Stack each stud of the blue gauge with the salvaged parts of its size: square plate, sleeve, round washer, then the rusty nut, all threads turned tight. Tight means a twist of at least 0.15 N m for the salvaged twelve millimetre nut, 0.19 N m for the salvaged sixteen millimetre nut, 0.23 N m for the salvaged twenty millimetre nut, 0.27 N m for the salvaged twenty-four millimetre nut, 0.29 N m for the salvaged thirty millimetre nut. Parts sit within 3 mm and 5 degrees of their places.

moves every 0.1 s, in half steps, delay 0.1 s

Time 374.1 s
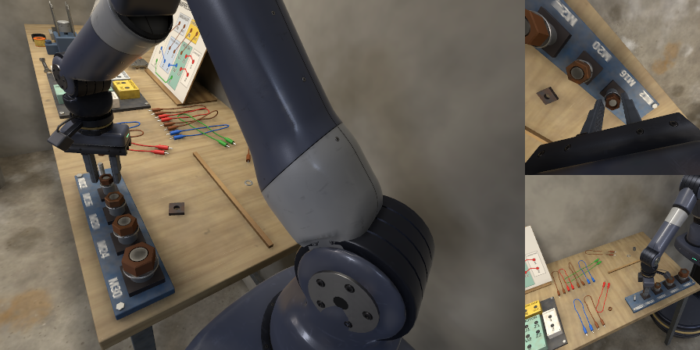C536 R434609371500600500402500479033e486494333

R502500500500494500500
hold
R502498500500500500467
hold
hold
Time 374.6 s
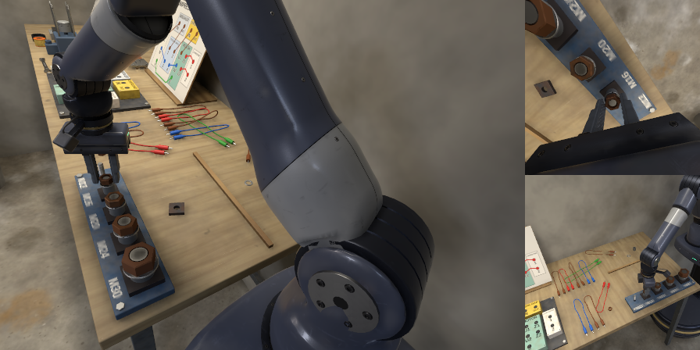C536 R434609371500600500403500476024e486494333

hold
R502498498500524500500
R502498498500564502500
R502498498500592502500
R502498498500604502500
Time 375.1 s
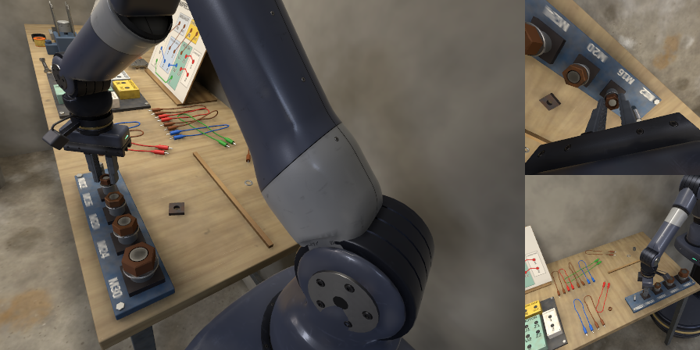C536 R434609371500600500401500517023e486494333

R502500498500610502500
R502500498500612502500
R502500498500612502500
R502500498500610502500
R502500500499608504500
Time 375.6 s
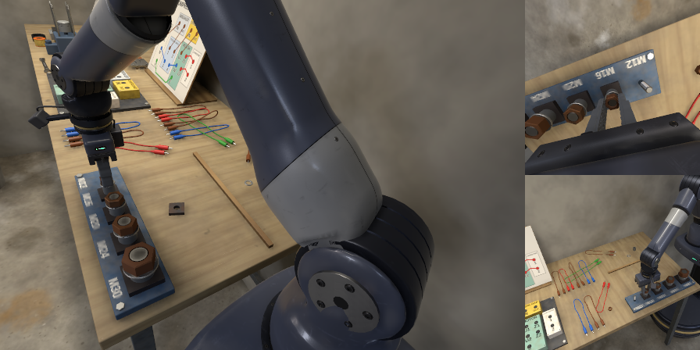C536 R434609371501600500464500593023e485495333

R502500500499612504500
R502500500500610502500
R502500500500612502500
R502500500500612502500
R502500500500612502500
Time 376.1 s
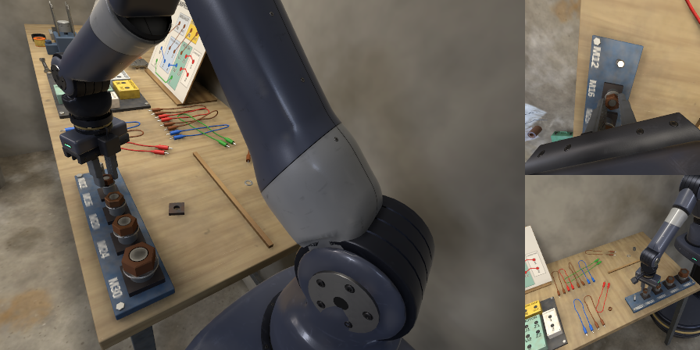C536 R434609371501600500564499577023e485495333

R502500500499608504500
R502500500499610504500
R502500500500612502500
R502500500500610502500
R502500500500610502500
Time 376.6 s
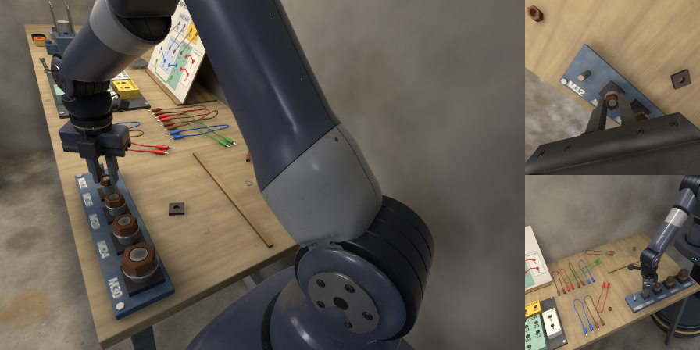C536 R434609371501600500599499484023e485495333

R502500500500612502500
R504500501500610502500
R504500501500610502500
R504500501500612502500
R504500501502612502500
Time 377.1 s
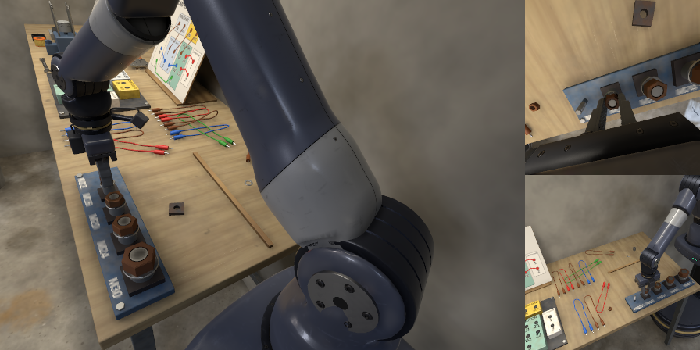C536 R433609371501600500535499406023e485495333

R504500501502600502500
R504500501502584502500
R504500501500558502500
R504500501500526502500
hold
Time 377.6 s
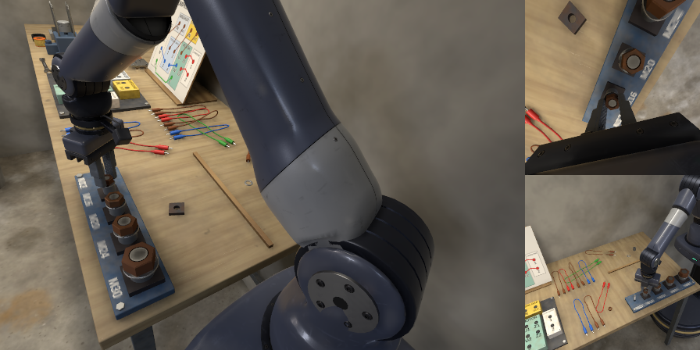C536 R433609371501600500472500404023e485495333

hold
R502498500500500500500
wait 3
R502498500500500500510
hold
hold
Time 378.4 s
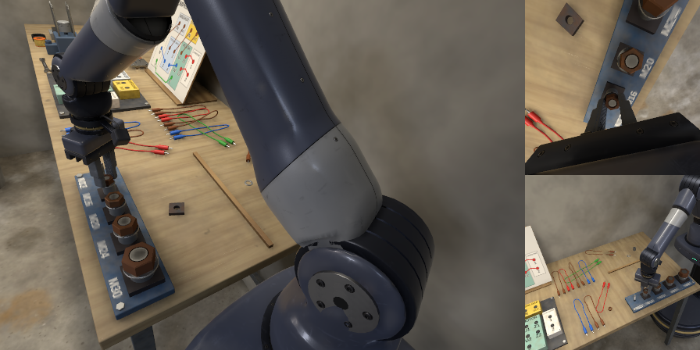C536 R433609371501600500471500404032e485495333

hold
R502498498500496500500
R502500498502464502500
R504500499502426502500
R504498499500402500500
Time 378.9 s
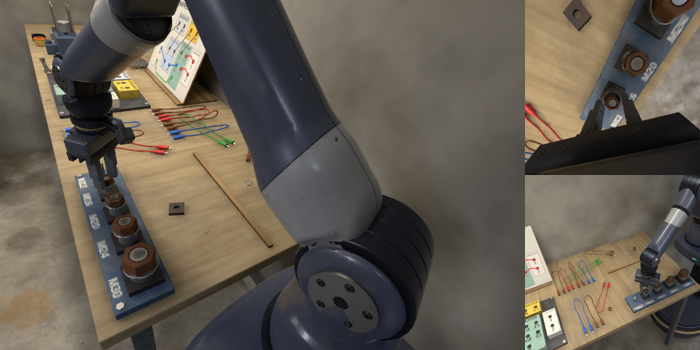C536 R434609371500600500498500400033e485495333

R502498500500392498500
R502498500502388498500
R502498498500390500500
R502498498500390500500
R502498500500388500500
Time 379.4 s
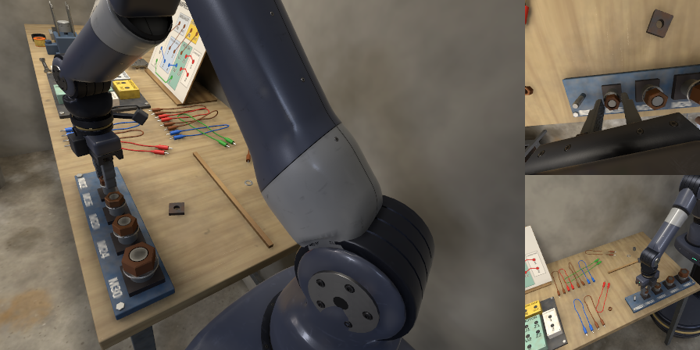C536 R434609371500600500585500447033e485495333

R502498500500390500500
R502498500502390500500
R502498498502390500500
R502498498500388498500
R502498500500390498500
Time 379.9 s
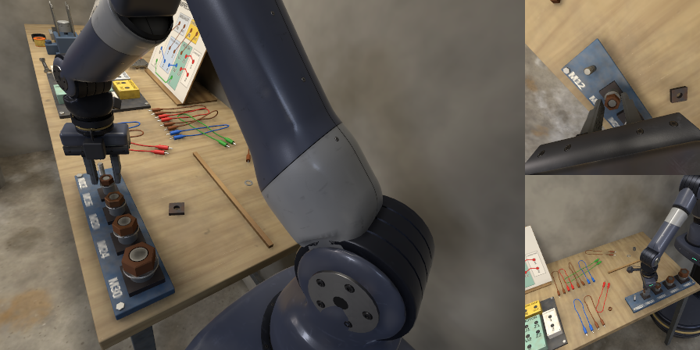C536 R434609371500600500588500547033e485495333

R502500500502390500500
R502500500502390500500
R502498498500390498500
R502498498500388498500
R502498500500388500500
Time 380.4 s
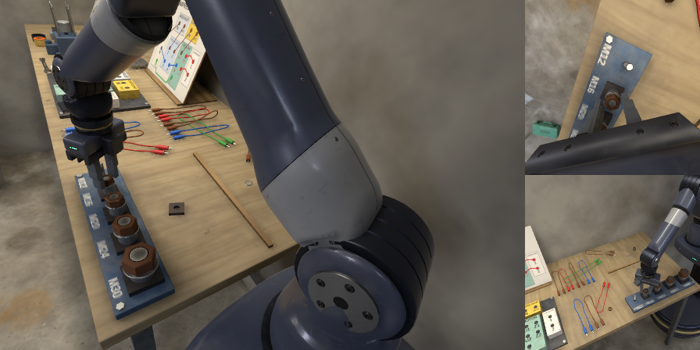C536 R434609371500600500503500600033e485495333

R502498500500390500500
R502498500502388500500
R502498498502388500500
R502498498502392500500
R502498498500390498500
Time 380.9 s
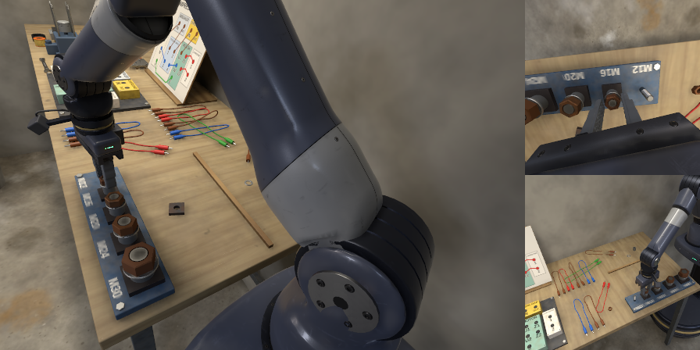C536 R434609371500600500416500554033e486494333

R502498500500390498500
R502500500500404500500
R502500500502422500500
R502498498502452500500
R502498498500482500500
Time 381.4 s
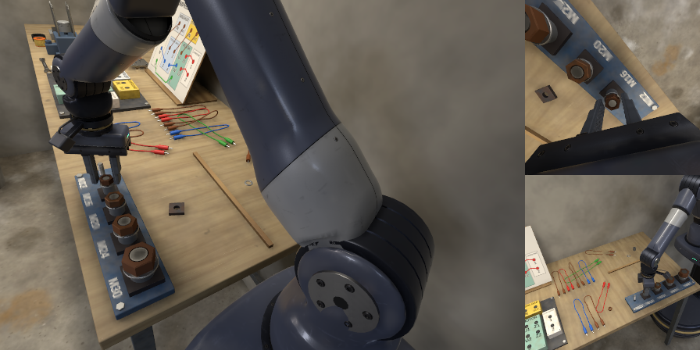C536 R434609371500600501403500478033e485495333

hold
R502498500500500500467
hold
hold
hold
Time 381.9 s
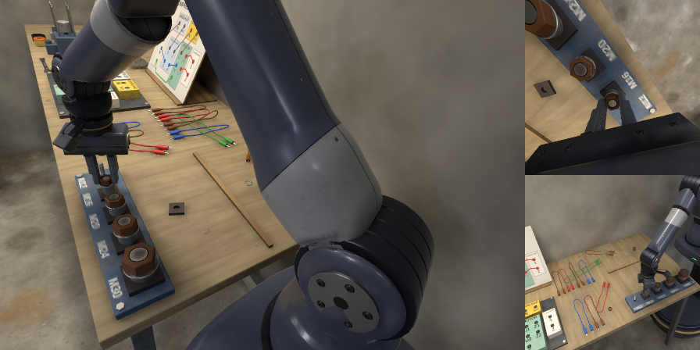C536 R434609371501600500403501476023e485495333

R502498500500504502500
R502498500500534502500
R502498500500574502500
R502498500500598502500
R502498500500606502500
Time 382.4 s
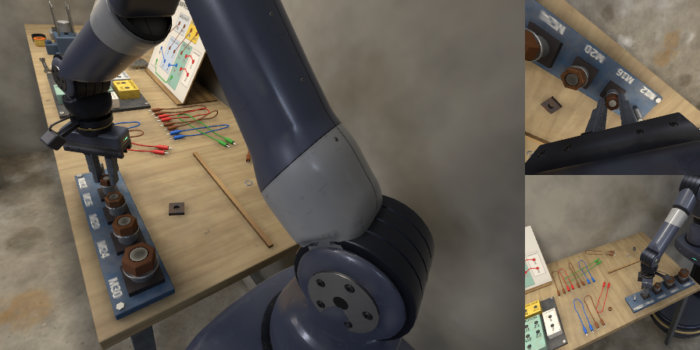C536 R434609371501600500403500523023e485495333

R502498500500608502500
R502498500500610502500
R502498500499610504500
R502498500499610504500
R502498500500610502500
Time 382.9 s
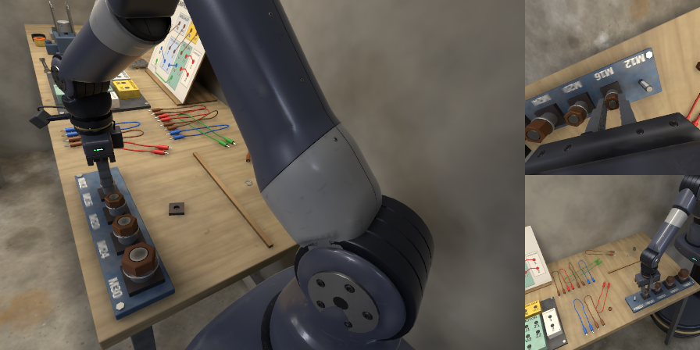C536 R434609371501600500470500595023e485495333

R502498500500610502500
R502498500500612502500
R502498500500610502500
R502498500499610504500
R502498500499608504500
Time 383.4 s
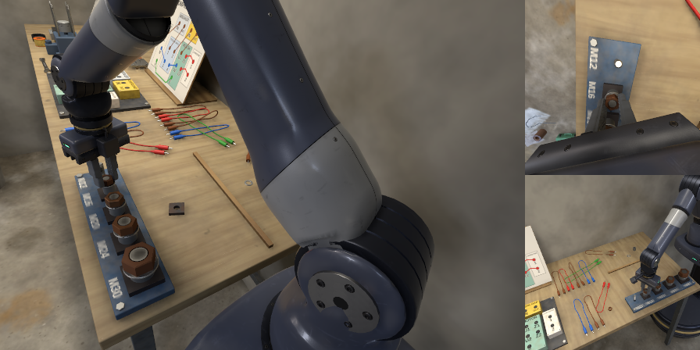C536 R434609371501600500567499574023e485495333

R502498500500608502500
R502498500500610502500
R502498498500612502500
R502498498500608502500
R502498500500608502500
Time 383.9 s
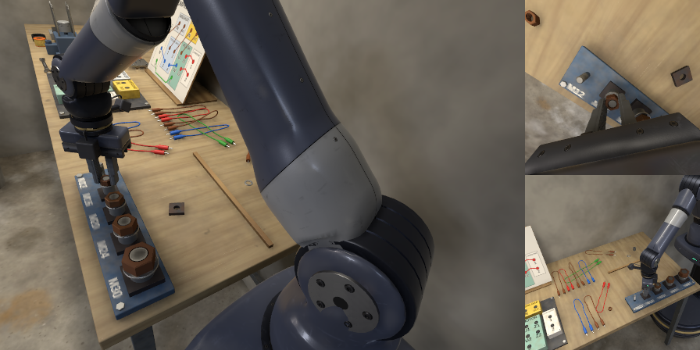C536 R434609371501600500598499480023e485495333

R502498500500610502500
R502498500499612504500
R502498500501608504500
R502498500502596502500
R502498500500582502500
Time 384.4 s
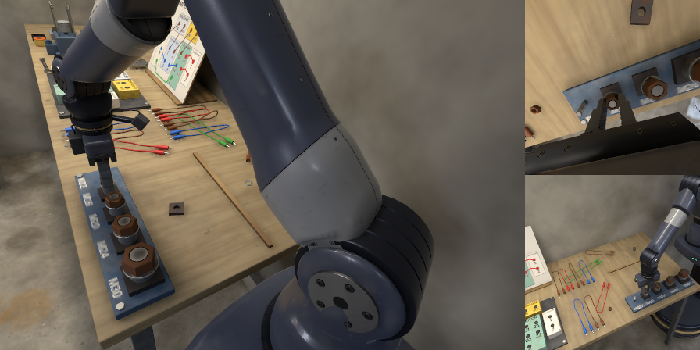C536 R434609371501600500536500407023e485495333

R502498500500566502500
R502498500502556502500
R502498500502554502500
R502498500500552502500
R502498500500538502500
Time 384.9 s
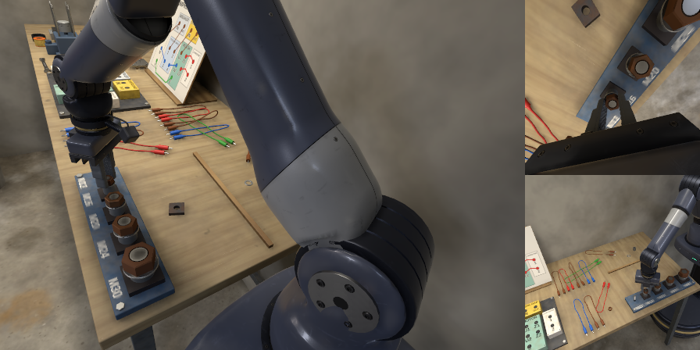C536 R434609371500600500483500401023e485495333

hold
R502498500500508500500
hold
hold
R502498500500504500510
hold
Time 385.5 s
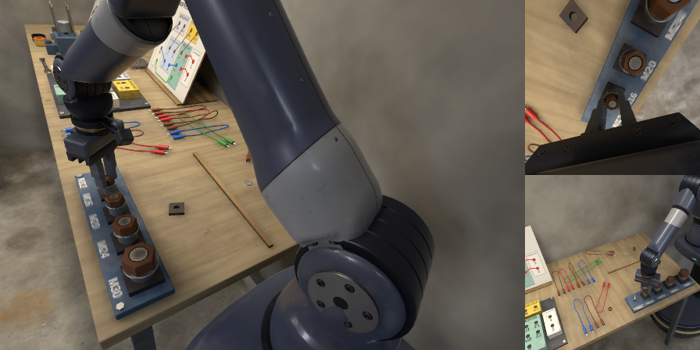C536 R434609371500600500477500403023e485495333

hold
hold
hold
hold
R502486498
R506470499
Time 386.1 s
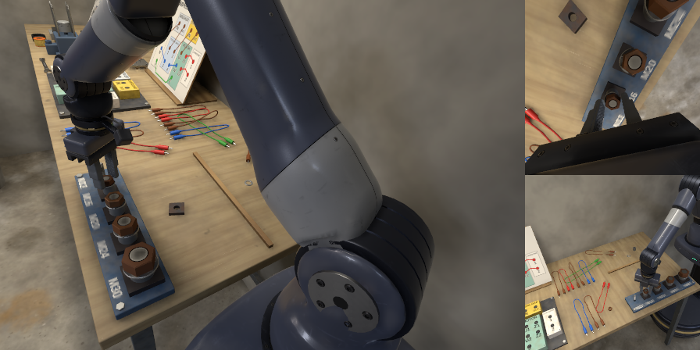C536 R434609371500600500475500403033e486494333

R519456497502492500500
R537454496500484500515
R566470494500480500500
R590496494500478500500
R600514491500476500500
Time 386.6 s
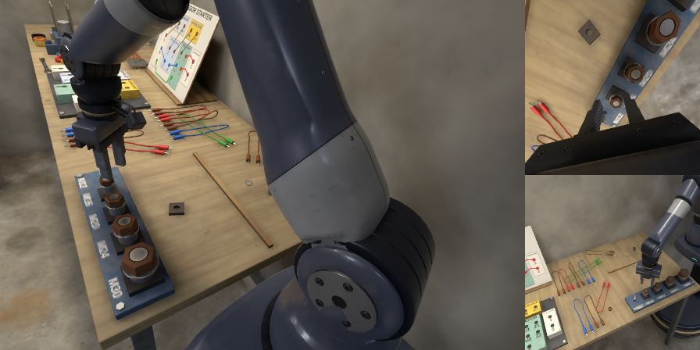C536 R444601370500600500487500401047e496485329

R600524491500476500500
R592536492500476500500
R584546493500474498500
R561552495500474498500
R537554498500476500500
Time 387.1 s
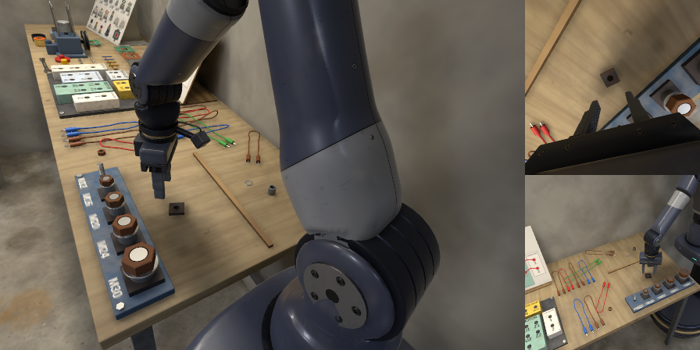C536 R468610368500600500511500401048e503483332

R516540500500484500500
R506526499500490498500
R502512498
hold
hold
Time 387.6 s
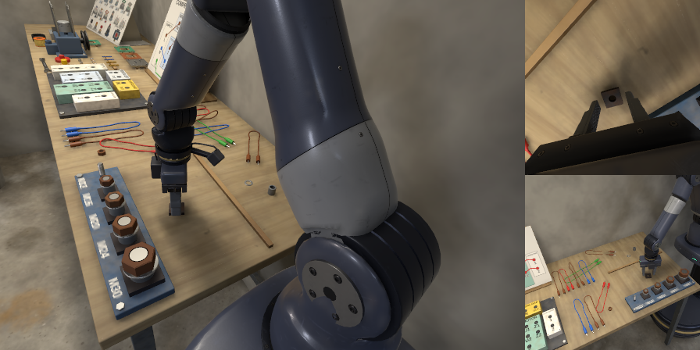C536 R472618368500600500522500402048e500486336

hold
R502504500
R502508500
R502510500
R502510500
R502510500
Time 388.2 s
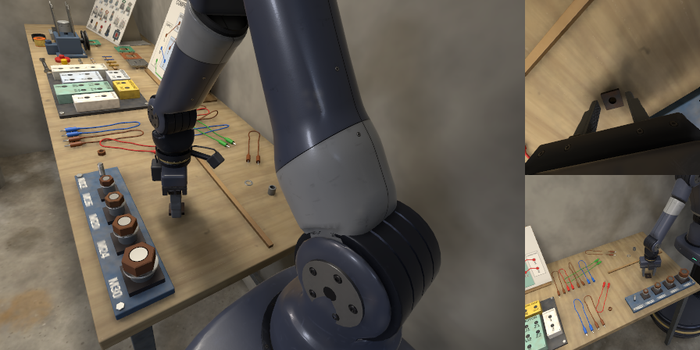C536 R472620368500600500522500402048e499488337

R502508498
hold
hold
R500500500500498502460
R500500500500498502460
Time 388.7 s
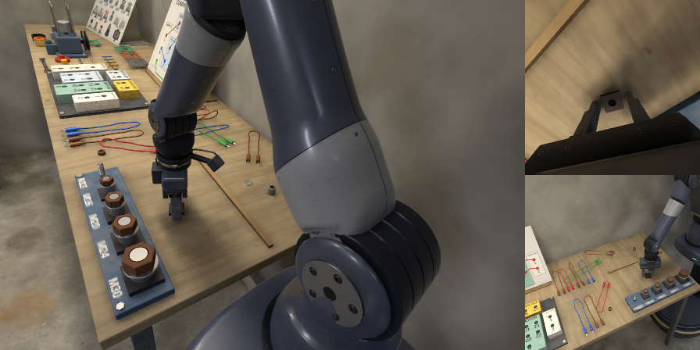C536 R472622368500600500522500403045e499488338

R502498500500500500460
R502498500502500500464
hold
R502498498500500500500
hold
hold
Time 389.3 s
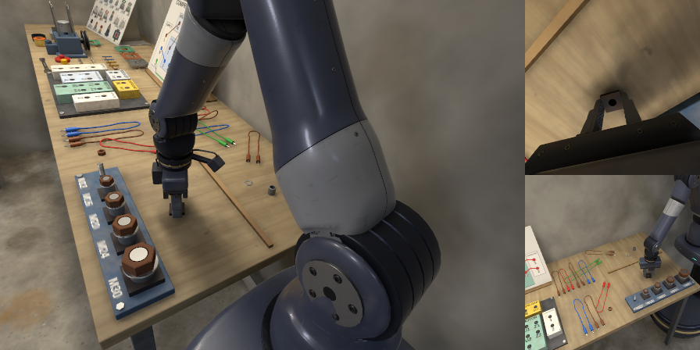C536 R472622368500600500523500403033e499488338

R500484500
R496468501
R477450507500494500500
R453438515500488500500
R430442524500484500500
R415452529500482500500
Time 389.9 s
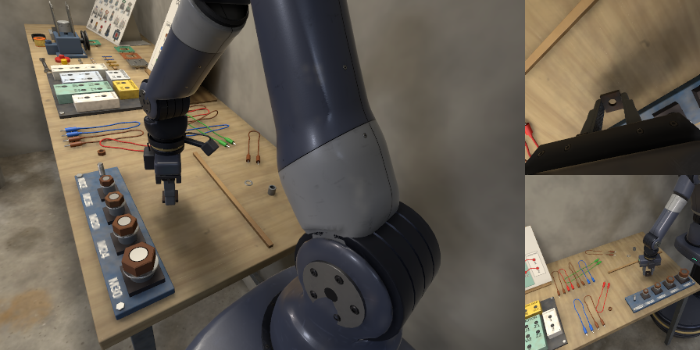C536 R464610370500600500528500404033e500485333

R406462532500482500500
R406468534500482500500
R406472534500480500500
R406476532500480502500
R413492529500482502500
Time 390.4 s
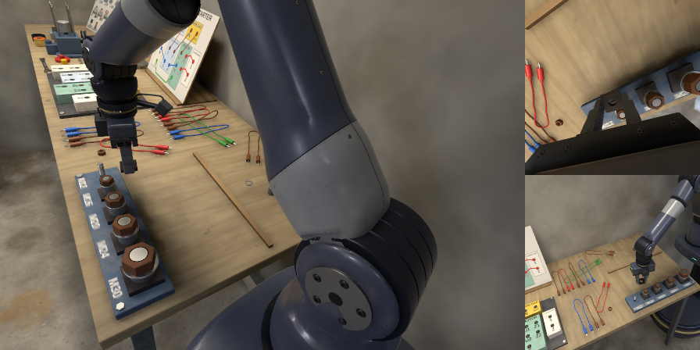C536 R438601379501600500545500411033e489493336

R428510523500482502500
R455522515502484500500
R481524507502488500500
R496518501
R502510500500498502500
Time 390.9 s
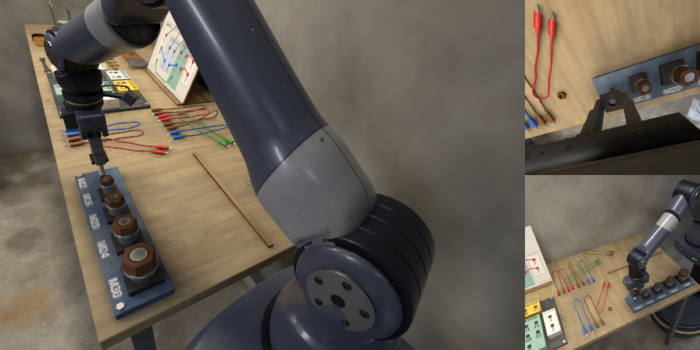C536 R424605384501600500557500418033e481503339

hold
hold
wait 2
R502500500
R502504500
R502508498
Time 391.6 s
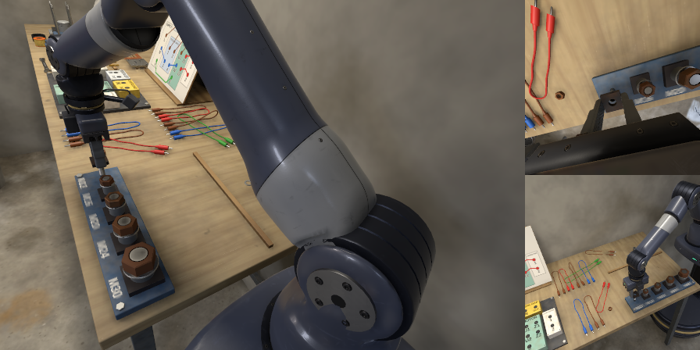C536 R424606384500600500557500418033e481503339

R502508498
R502508498
R502508500
R504508501
R504508501
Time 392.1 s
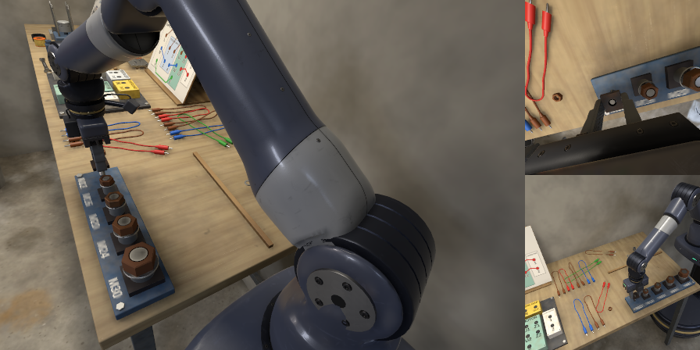C536 R424609384500600500557500418033e480504340

R502508498
R500508498
R502508498
R502508500
R502508500
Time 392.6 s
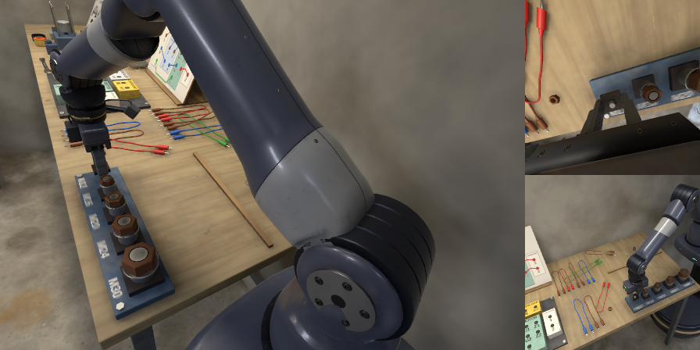C536 R424612384500600500557500418033e480506340

R502508500
R502508498
R502508498
R502508500
R502508500
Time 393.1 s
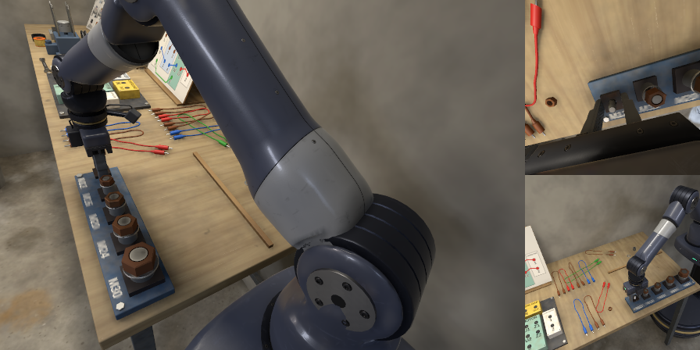C536 R424615384500600500557500418033e479507341

R502508500
R502508498
R502508498
R502506500
R502502500
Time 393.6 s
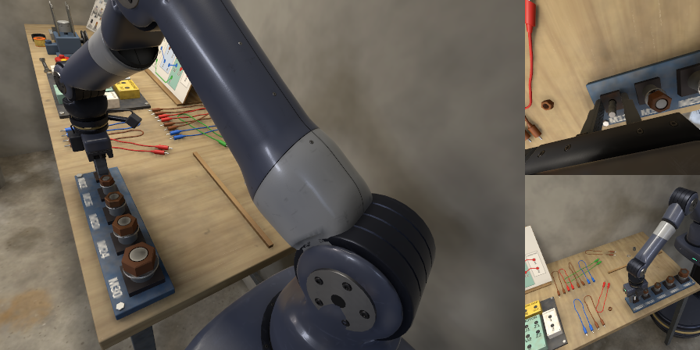C536 R424618384500600500557500418033e478508342

hold
hold
R502498498500500500510
hold
hold
hold
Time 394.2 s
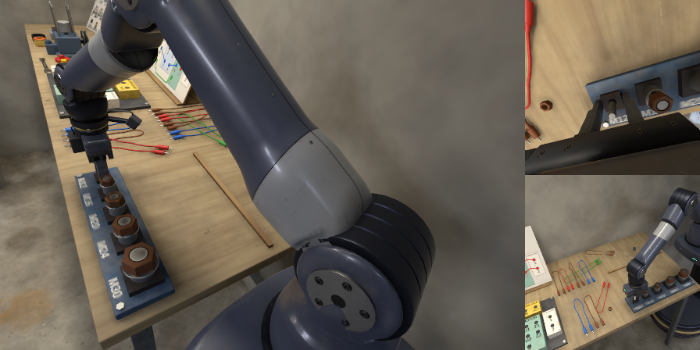C536 R424618384500600500557500418043e478508342

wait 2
R502484500
R502466500
R506442501
R514432500
R544444503500494500500
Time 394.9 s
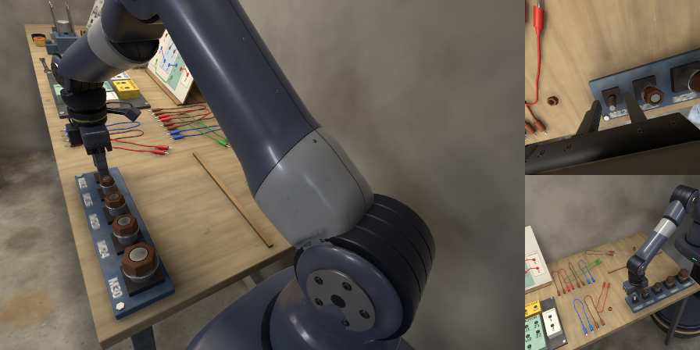C536 R425609384500600500557500418043e482503339

R576466506500490500491
R600486507500488500500
R608498508500486500500
R612504509500484498500
R614506507500484498500
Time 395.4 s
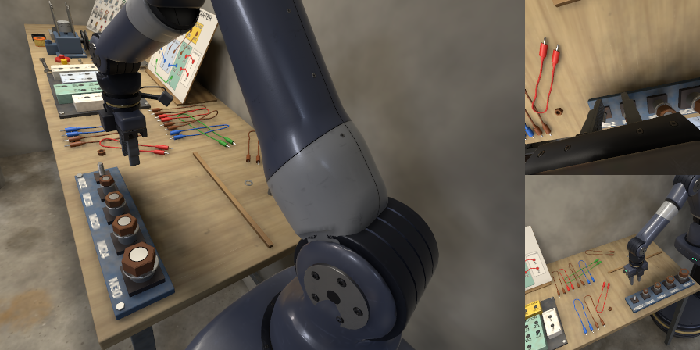C536 R448603386499600500566501425034e496490339

R612506507500484500500
R612506509500484500500
R612506509500484498500
R612506507500484498500
R612506507500484498500
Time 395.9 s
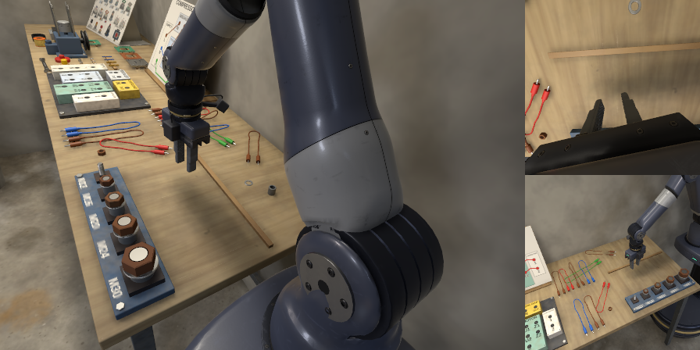C536 R478605388500600500577500436034e511484340

R612506509500484498500
R610506509500484498500
R610506509500486498500
R610508509500486498500
R610512509500484498500
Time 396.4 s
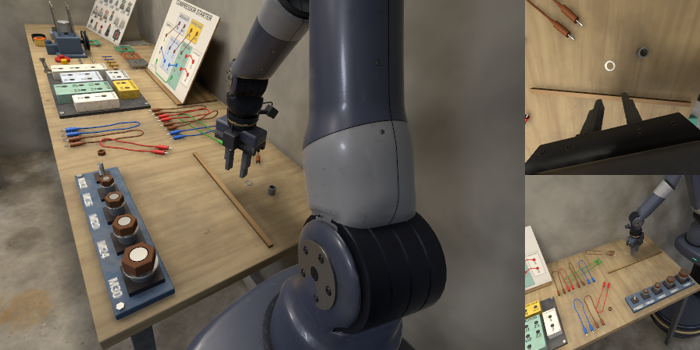C536 R509607391500600500585500448034e525481342

R592520506500484498500
R572526505500484498500
R540526502500488500500
R516524500500494500500
hold
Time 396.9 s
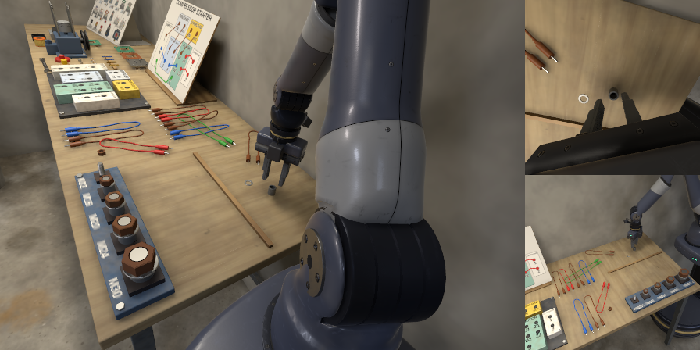C536 R527613392499600500591501460034e533484347

R500504500
hold
hold
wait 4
R498500498
hold
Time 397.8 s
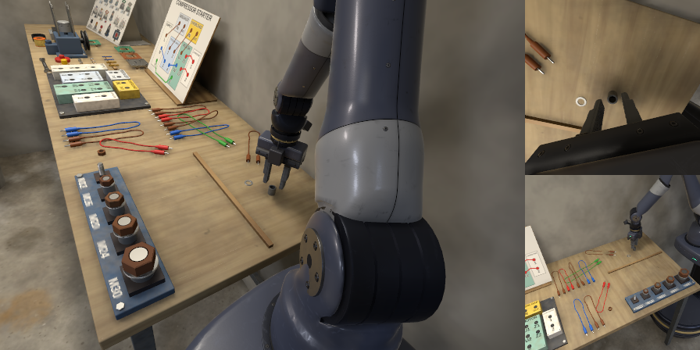C536 R527614392500600500592500460034e532484347

R500500500
hold
R500502498
R500506498500498500500
R500508498
R500508498
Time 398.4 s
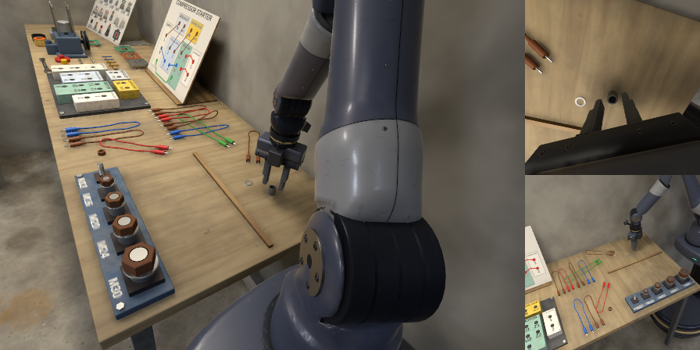C536 R527616392500600500592500461034e532485348

R500508498
R500508500
R500510500
R500510500
R500508498
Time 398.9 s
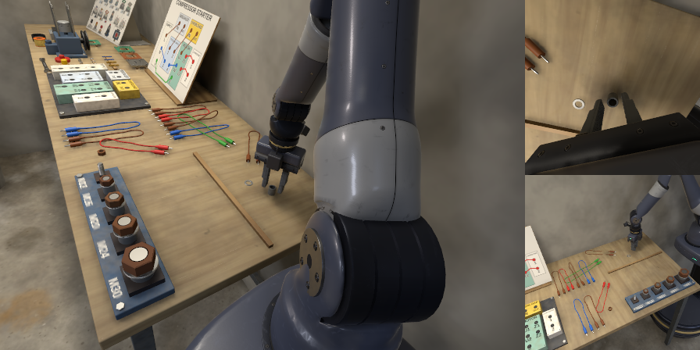C536 R527619392500600500592500461034e532486350

R500506498
R500508498
R500508500
R500506500
hold
